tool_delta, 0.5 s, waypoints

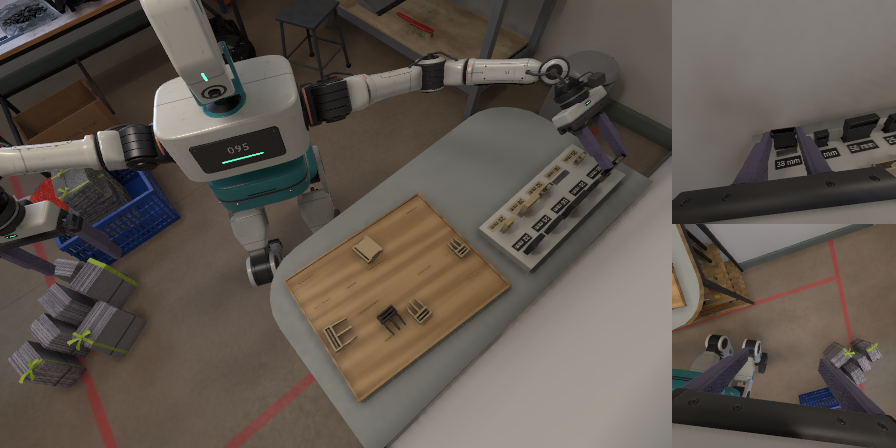R -589 602 289, 0 100 0, -97 0 -23, 128. L 602 741 565, 54 51 -67, -80 5 -60, 45. Base. Camera 833, -9 87 49, 99 11 0

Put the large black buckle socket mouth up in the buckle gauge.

R500500500 L487496509503501491490 B500500500
